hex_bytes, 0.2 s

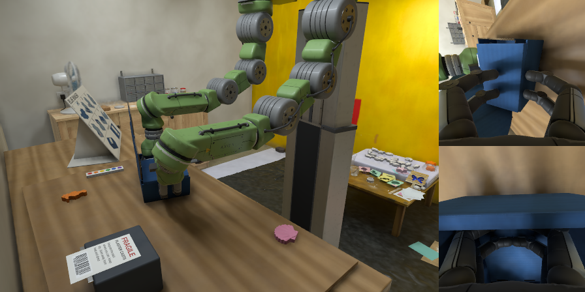R -222 434 885, -1 100 -1, 94 2 33, 0, tips 18 -7 126, 18 7 126, -18 7 126, -18 -6 126. L -160 350 731, -27 59 76, 20 81 -56, 40, tips 18 28 131, 18 -28 131, -18 -28 131, -18 28 131. Base. Camera 442, -1 34 94, 100 2 0

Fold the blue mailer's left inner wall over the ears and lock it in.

800800800800800800FFF8008008008008008008008008008008008008037958857A28007F2B1D80D7F9800800800800800800800800800800800800800
